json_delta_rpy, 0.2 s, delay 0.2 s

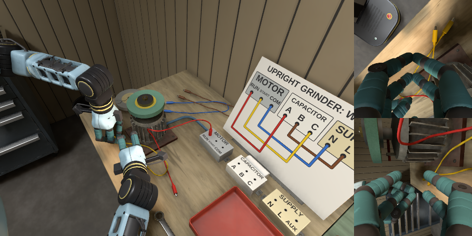R 408 93 916, 40 85 -34, -7 -34 -94, 32, tips 19 -24 131, 19 24 131, -19 24 131, -19 -24 131. L 376 158 909, -3 2 -100, 78 63 -1, 0, tips 19 6 131, 19 -7 132, -19 -7 131, -19 6 131. Base. Camera 247 -320 1453, 45 53 -72, 75 -66 -2

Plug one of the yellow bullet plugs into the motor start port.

{"left": {"position": {"x": -0.1, "y": 11.7, "z": -4.6}, "rotation": {"roll": 0.5, "pitch": 0.5, "yaw": 0.5}, "grip": 0.08, "thumb": {"thumb_x": 0.0, "thumb_y": 14.5, "thumb_z": 2.6}, "index": {"index_x": 0.0, "index_y": -15.7, "index_z": 2.5}, "middle": {"middle_x": 0.0, "middle_y": -13.2, "middle_z": 1.9}, "ring": {"ring_x": 0.0, "ring_y": 14.0, "ring_z": 1.9}}}
